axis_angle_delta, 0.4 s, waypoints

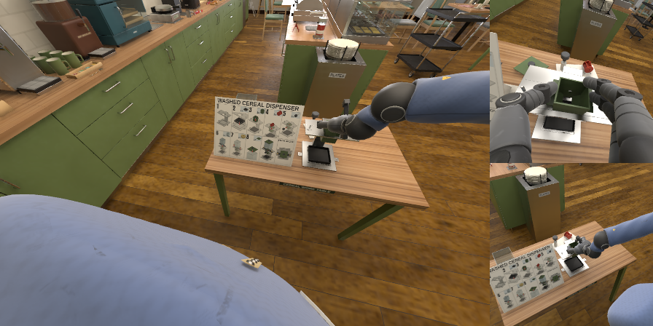R 817 72 229, 77 29 -57, 46 -87 17, 51, tips 0 -36 176, 15 29 177, -15 44 179. Base. Camera 118 41 685, 50 37 -78, 59 -81 0

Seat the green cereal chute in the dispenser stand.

position: 0.0 0.0 -2.2; rotation: 0.99 -0.13 0.03 0.1; gripper: 3.6; thumb: 0.0 0.8 -0.2; index: 0.0 0.0 0.0; middle: 0.0 -1.4 -0.2
